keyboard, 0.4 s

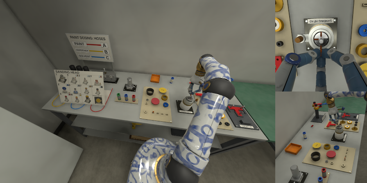R 425 535 487, -4 97 -23, -77 12 63, 0, tips 0 -8 146, 7 4 147, -5 3 146. Base. Head 9 47. Camera 1562, 0 73 68, 100 0 0

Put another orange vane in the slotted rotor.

> f8 s3 k2 e1
